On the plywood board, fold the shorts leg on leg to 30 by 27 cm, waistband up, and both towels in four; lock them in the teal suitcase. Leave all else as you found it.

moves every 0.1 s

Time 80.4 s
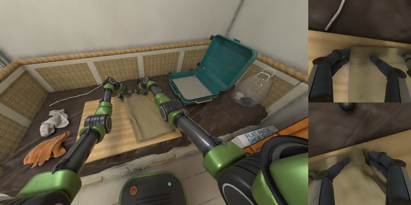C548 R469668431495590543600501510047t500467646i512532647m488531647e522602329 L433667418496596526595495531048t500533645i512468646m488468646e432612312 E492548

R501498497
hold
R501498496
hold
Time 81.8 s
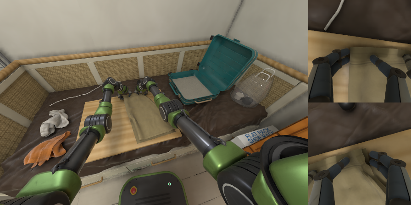C548 R469668430496590543600500510047t500467646i512532647m488531647e522603329 L433668419496596526595495531048t500533645i512468646m488469646e432612313 E492548

L500502499
R501502498 Lt500500501
Rm500501500 Lm500499501
L501502499
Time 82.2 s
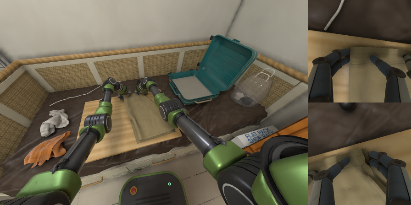C548 R469668431496590543600500510047t500467646i512532647m488531646e521602329 L433669419496596526595495531048t500533646i512468646m488469646e432611313 E492548

Lt500499500
R501503498 L501503498
Lm500499501
Rm500501501
Rt500500499
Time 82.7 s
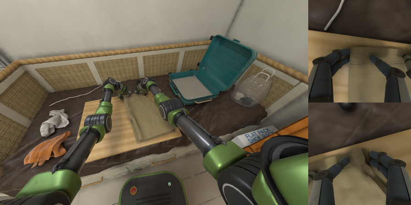C548 R469668431496590543600500510047t500467646i512532647m488532646e521601330 L433668419496596526595496531047t500533646i512468646m488469646e432611313 E492548

hold
Lm500499501
hold
Rt500500501
hold
Rm500501502
Rt500504500i500496500m500497501 Lt500495500i500504501m500503501
R501502497t500505500i500495500m500495501 L501503499i500505500m500505500
R500503497t500505500i500495500m500495500 Lt500494500
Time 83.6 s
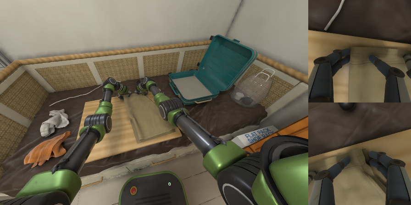C548 R469668431496590543600500510044t500469646i512529647m488531647e521601330 L433668419496596526595496531043t500530646i512471647m488469647e432611314 E492548

R499503497t500505500i500495500m500494500 L502503499t500494500i500505500m500505500
R498503497t500505500i500495500 L502502499t500494499i500505500m500505500
R498503497500500501500t500505500i500495500 L502502499t500494499i500505500m500505500
R498503496t500505500i500495500m500494500 L502503499t500493499i500505500m500505500
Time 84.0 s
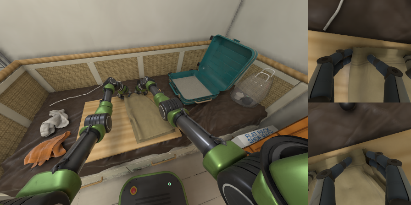C548 R469668431496590544600500510036t500474646i512523647m488530647e521601330 L433668419496596526595496531036t500527646i512476647m488473646e432611314 E492548

R498503496t500505500i500495500 Li500505500m500505500
R498503496t500506500i500495500m500494500 L502503498i500505500m500505500
R497503496t500506500i500495500m500494500 Lt500495500i500505500
R497503496t500506500i500495500 L503503499t500495500i500505500m500505500
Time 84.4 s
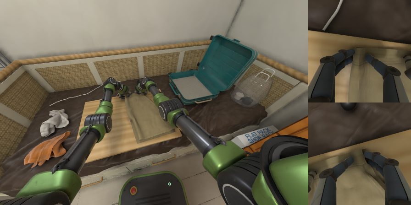C548 R468668430496590544600500510027t500479646i512518647m488528647e521601329 L433669419496596527595495531026t500522645i512481647m488476646e432611314 E492548

R497503496t500506500i500494500m500493500 Lt500495500i500505500
R498503496t500506499i500494499m500493499 L503503499t500494500i500506500m500504500
R498503496t500507499i500494499 Lt500494500i500506500m500505500
R498503496t500506500i500494500m500493499 L502504498t500494499i500506499
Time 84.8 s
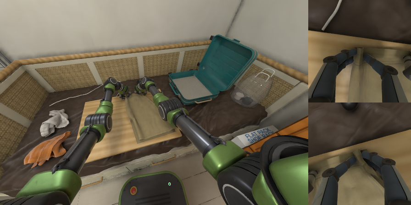C548 R467668430496590544600500510018t500484646i512512647m488526647e520600329 L434668420496596527595495531018t500517646i512486647m488478647e432611314 E492548

R498502496t500506500 L502504498t500493499i500507499m500505500
R498502496t500506499i500495500 Lt500494499i500506499m500505500
Rt500507499i500494499m500494499 L502504499t500494500i500506500m500505500
R499503497t500507499i500494499m500494499 Lt500500499i500506500m500505500
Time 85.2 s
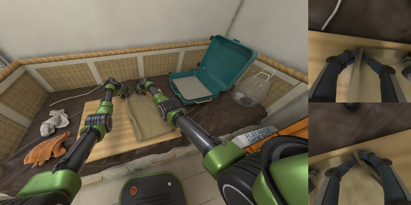C548 R466668430496590544600500510011t500488646i512508647m488524647e520601329 L434668420496596527595495531011t500514646i512490647m488481647e433611314 E492548

Rt500501500i500494500 Lt500500499i500506499m500505500
Rt500500499i500494500m500494500 L501504498i500507499m500506500
Rt500500499i500494499 Li500507499
Rm500494500 Lm500506500
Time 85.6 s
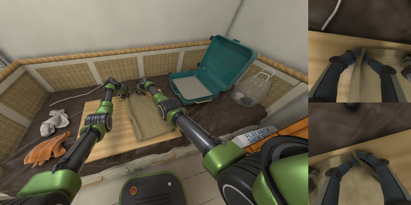C548 R466668430496590544600500510008t500488646i512504648m488523647e519600330 L434669420496596527595496531008t500515646i512495647m488485647e433610314 E492548

Rm500493499 Lm500506500
Rm500493499 Lt500499500m500506500
Rm500493499 Lm500506500
Rm500493499 Lm500506500
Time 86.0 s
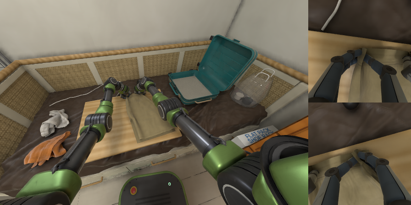C548 R466668430496590544600500510007t500488646i512504648m488521647e519600330 L434668420496596527595496531006t500515646i512497648m488488647e433610314 E492548

R501501497m500493499 L502501498m500507499
R501497496m500493499 L502497496m500507499
R501491494501500500500m500493499 L503492495502500500500m500507499
R502485493m500493499 L502485493m500507499
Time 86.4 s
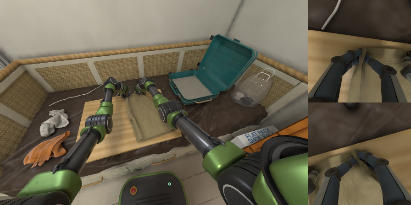C548 R466667429496590543600500510006t500488646i512504648m488518647e520603328 L435668419496596527595495531004t500516646i512497647m488493647e433612313 E492548

R502479492502500501500m500493499 L502480493504501500500m500507499
R503477492502500501500m500494500 L502478493t500493497i500506497m500505497
R502479493502500501500m500495500 L502479494503500501500t500482492i500514493m500513493
R502482494502500500500m500495500 L502482494503500501500t500472485i500522487m500520488
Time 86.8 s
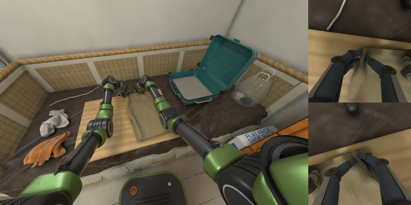C548 R467661427495589545600501510002t500488646i512504648m488511647e522611324 L435662417496595530595494530001t500515646i512498647m488496647e433617309 E492548

R502486495m500494500 L501486495t500470483i500524486m500522487
Rm500494500 L501491496
R501495498m500494499
Rm500493499
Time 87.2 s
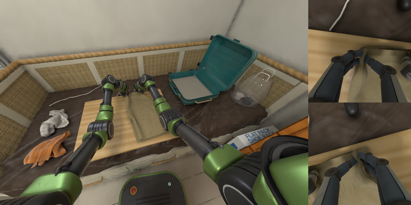C548 R467658426495588546600500510000t500488646i512504648m488506647e522613322 L436658416495595532595495530000t500514645i512499647m488496646e434619308 E492548

Rt500508497i500493497m500494497
Rt500519491i500485492m500487493
Rt500528484i500477487m500480488
Rt500529482i500475486m500479488
R500499500i500476486 L500499500
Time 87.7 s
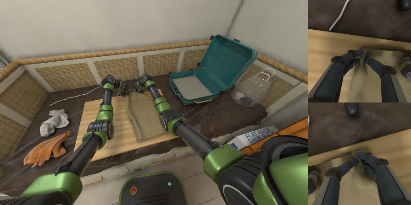C548 R467658426495588546600500510000t500490645i512502647m488503646e522613322 L436658416495595532595495530000t500514645i512499647m488496646e434619308 E492548

R500499501 L499499500
hold
hold
hold
hold
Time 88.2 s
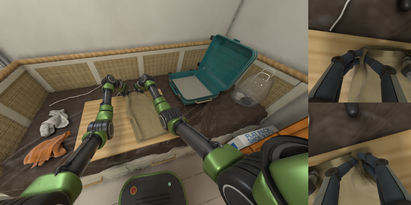C548 R467658426495589546600500510000t500490645i512503647m488503646e522612323 L435658416495595532595495530000t500514645i512499647m488496646e434619308 E492548

R503506501499501500500
R505512503498503500500
R508518505497504500500
R508518506496504500500
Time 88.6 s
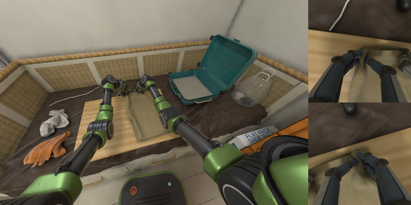C548 R468662428496590544600501507000t500490645i512502647m488503646e522611324 L436658416495595532595494530000t500514645i512499647m488496646e434619308 E492548

R507514504
hold
R505503500500501499500
hold
R504500500
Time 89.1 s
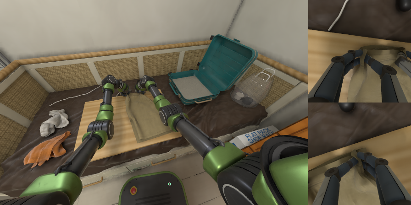C548 R469664428497591542600501505000t500490645i512502647m488502646e522607326 L436658416496595532595494530000t500515645i512499646m488497646e434619308 E492548

hold
Rt500524486i500481489m500484491
R504500500t500507495i500500497m500502498
R505500500t500485500i500520500m500522501
R505500501t500478501i500526500m500525501
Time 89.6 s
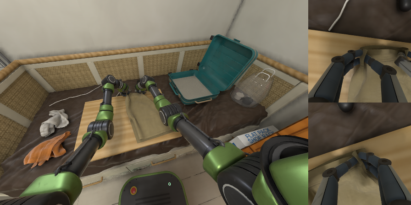C548 R469664429497590543600501505002t500487644i512505646m488507645e522607326 L436658416496595532595494530000t500514645i512499646m488497646e434619308 E492548

Rt500476501i500528500m500529501
R502499499t500485500m500517500
Rt500495500i500509500m500508500
R502498498
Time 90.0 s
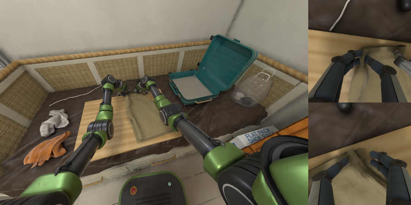C548 R470665429498590543600500505050t500465645i512532646m488533646e522607326 L435658416495595532595495530000t500514645i512499646m488497646e434619308 E492548

R502498499t500502500
R502498499
R502499499t500501500
R502499499
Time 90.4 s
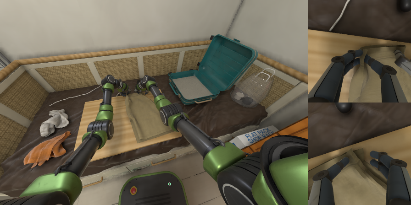C548 R470665429498590543600500505049t500466645i512533647m488533646e522607326 L435658416495595532595495530000t500514645i512499646m488497646e434619308 E492548

R502499499
R503499499
hold
hold
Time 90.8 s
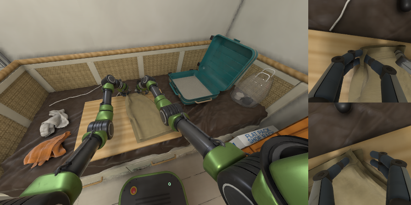C548 R471665429498590543600500505049t500467645i512533647m488533646e522607326 L435658416495595532595495530000t500514645i512499646m488497646e434619308 E492548

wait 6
R501498498
hold
hold
hold
R499502498499501500500
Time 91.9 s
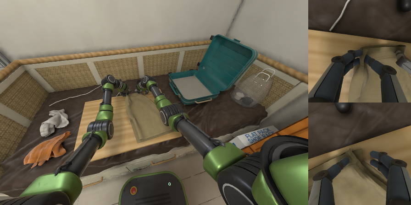C548 R471665429498590543600500505049t500467645i512533647m488533646e523608326 L435658416495595532595495530000t500514645i512499646m488497646e434619308 E492548

R497505497498501500500
R495508497497502500500
R495508497497502500500
hold
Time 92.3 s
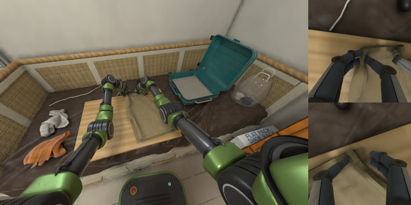C548 R470667429499592540600500503049t500467645i512533647m488533646e521604328 L435658416495595532595495530000t500514645i512499646m488497646e434619308 E492548

hold
R500500497499500500500
hold
hold
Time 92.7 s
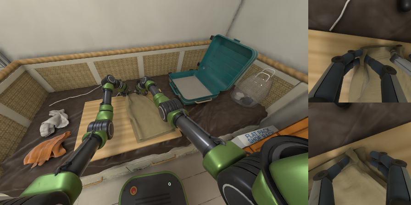C548 R469668429499592539600500503049t500467645i512533647m488533646e521601329 L435658416495595532595495530000t500514645i512499646m488497646e434619308 E492548

hold
hold
R501500498
R501501498
R501502498t500499501
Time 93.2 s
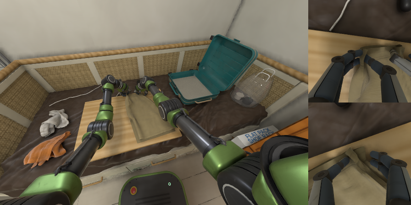C548 R469668429499592539600500503049t500467645i512533647m488533646e520601329 L435658416495595532595495530000t500514645i512499646m488497646e434619308 E492548

R501503497
R501504497
hold
hold
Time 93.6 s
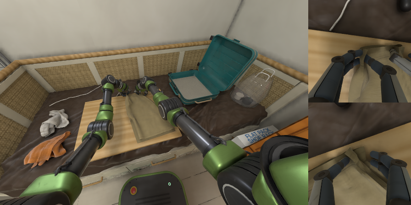C548 R469668429499592539600500503049t500467646i512533647m488533646e520599330 L435658416495595532595495530000t500514645i512499646m488497646e434619308 E492548

hold
Rm500499501
R502503497t500498500
hold
hold
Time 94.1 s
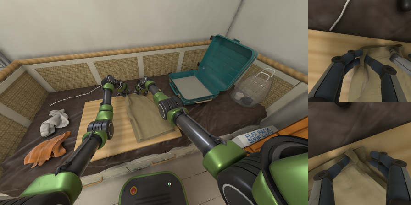C548 R469668429499592539600500503049t500466646i512533647m488532646e520599330 L435658416495595532595495530000t500514645i512499646m488497646e434619309 E492548

hold
R501503497
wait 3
Rt500499500
hold
Rm500499501
hold
Rt500504500i500495500m500495500
R500503497t500505500
Ri500495500
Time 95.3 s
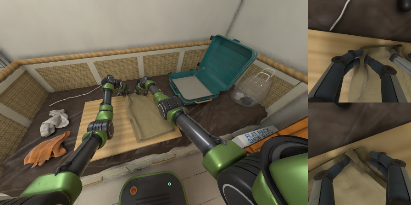C548 R469668429499592539600500503045t500469646i512530647m488532647e520599330 L435658416495595532595495530000t500514645i512499646m488497646e434619309 E492548

R499503496t500505500i500495500m500495500
R499503496t500505500i500495500
R498503495t500505500i500495500m500495500
Rt500505500i500495500m500499500
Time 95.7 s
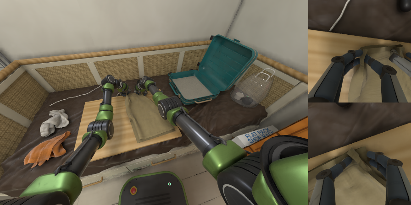C548 R468668429499592539600500503038t500473646i512524647m488531647e520598330 L435658416495595532595495530000t500514645i512499646m488497646e434619308 E492548

R499504495t500505500i500495500
R499504496t500505500i500495500
R499504495t500506500i500495500
R499504495t500506500i500495500m500499500
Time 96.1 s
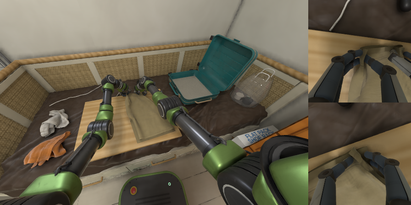C548 R467668429499592539600500503032t500477646i512519647m488533647e519597330 L435658416495595532595495530000t500514645i512499646m488497646e434619308 E492548

R499504495t500506500i500495500m500499500
R499504495t500506499i500495500
Rt500507499i500495500m500499500
R500504495i500495500m500499500
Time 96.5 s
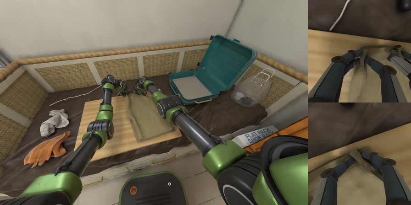C548 R466668429499592539600500503025t500482646i512513647m488534647e518597330 L435658416495595532595495530000t500514645i512499646m488497646e434619308 E492548

R500504495t500506500i500495500m500499500
R499504495t500501500i500495500m500499500
R499503495t500499500i500495500m500499500
Ri500494500m500499500
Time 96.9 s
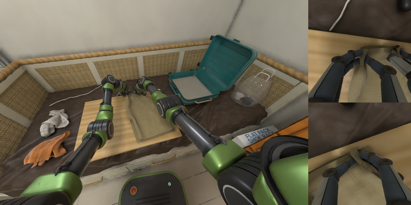C548 R465668428499592539600500503021t500484646i512508647m488536646e518596330 L435658416495595532595495530000t500514645i512499646m488497646e434619308 E492548

R500504495t500499500i500494500m500499500
Ri500494499m500499500
Rt500506498i500495497m500495500
R501503496t500516493i500487493m500486498
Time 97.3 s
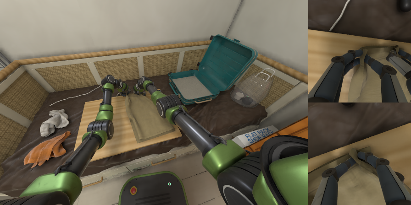C548 R465668428499592539600500503018t500485645i512503647m488537646e518595330 L435658416495595532595495530000t500514645i512499646m488497646e434619308 E492548

Rt500525486i500481488m500477495
Rt500525485i500480488m500476494
Rt500524487i500479489m500483496
R502502496
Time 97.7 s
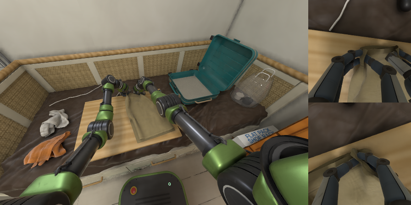C548 R465669428499592539600500503002t500491642i512502645m488518643e517594330 L435658416495595532595494530000t500514645i512499646m488497646e434619308 E492548

hold
Rt500523487i500477488m500494498
R503503497
hold
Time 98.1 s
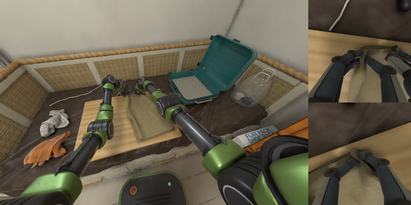C548 R465669428499592539600500503000t500492642i512503646m488516643e517594330 L436658416495595532595494530000t500514645i512499646m488497646e434619308 E492548

hold
hold
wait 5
R503500497500500500500 L500497498
R504495495501500500500 L500496498501500501500
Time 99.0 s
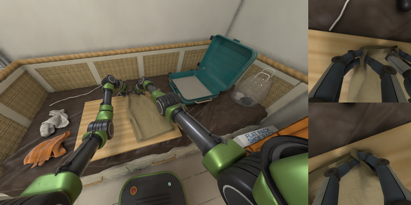C548 R465669428498592539600500503000t500492642i512503646m488516643e517593331 L436658416495595532595494530000t500514645i512499646m488497646e434619308 E492548

R505490493502499500500 L500494497
R506486491503499499500 L500493496502500501500
R505481491503499499500i500476488 L500491496
R504479491503499499500t500522488m500495499 L501491495502500501500
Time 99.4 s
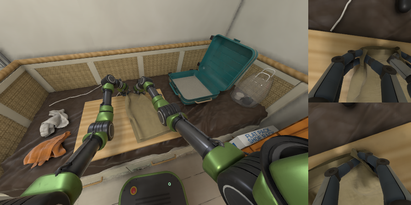C548 R466665426498591541600500504000t500493642i512503646m488514642e520608325 L436657415495594533595495530000t500514645i512499646m488497646e434620307 E492548

R503478492503499500500 L501492495502500501500
R503479493503499500500t500518491i500479490m500499500 L501493495502500501500
R503479494503499500500t500513494i500483492m500503501 L501492496502500501500
R503480494503499500500t500509497i500486495m500506502 L501492496
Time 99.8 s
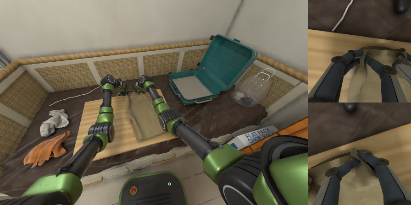C548 R466659424498590544600500505000t500493643i512503647m488515643e521614322 L436654414494593536595495530000t500514645i512499646m488497646e434622305 E492548

R503483494503499500500t500510496i500486494 L501493497502500501500
R502485494m500502501 L501495497
L501496498
hold
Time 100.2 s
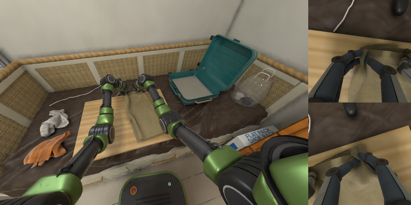C548 R467654423497589546600500506001t500493644i512503648m488519645e522617320 L436653414493593537595495530000t500514645i512499646m488497646e435624305 E492548

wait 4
R501498500
hold
R501499500
hold
hold
